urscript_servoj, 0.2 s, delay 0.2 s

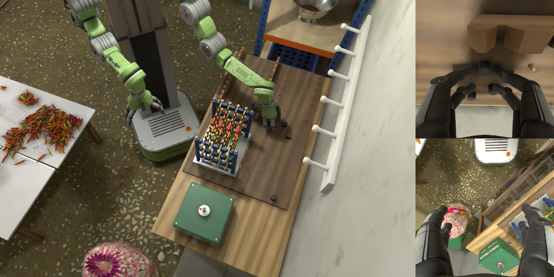R joints -11 -30 91 58 105 165 26, 441 -127 255, 0 0 -100, 0 100 0, 126, tips 18 -74 147, 18 74 147, -18 74 147, -18 -74 147. L joints 22 22 6 63 146 87 89, 587 442 37, 24 25 -94, -71 70 0, 33, tips 18 25 146, 18 -25 146, -18 -24 146, -18 24 146. Torso joints 805. Base. Camera 1180 -143 1373, -42 17 -89, 38 92 -1
servoj([-0.1941, -0.5267, 1.5865, 1.0046, 1.8292, 2.8772, 0.4533]) # right
rq_move(0) # right
set_thumb([0.018, -0.074, 0.147]) # right
set_index([0.018, 0.074, 0.147]) # right
set_middle([-0.018, 0.074, 0.147]) # right
set_ring([-0.018, -0.074, 0.147]) # right
servoj([0.3870, 0.3898, 0.1047, 1.0973, 2.5559, 1.5106, 1.5583]) # left
rq_move(188) # left
set_thumb([0.018, 0.025, 0.146]) # left
set_index([0.018, -0.025, 0.146]) # left
set_middle([-0.018, -0.024, 0.146]) # left
set_ring([-0.018, 0.024, 0.146]) # left
set_torso([0.805])
set_base([0.000, 0.000, 0.0000])

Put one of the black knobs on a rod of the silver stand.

servoj([0.3876, 0.3906, 0.0993, 1.0920, 2.5621, 1.4944, 1.5653]) # left
rq_move(189) # left
set_thumb([0.018, 0.024, 0.146]) # left
set_index([0.018, -0.024, 0.146]) # left
set_middle([-0.018, -0.023, 0.146]) # left
set_ring([-0.018, 0.023, 0.146]) # left
set_base([0.000, 0.000, 0.0001])
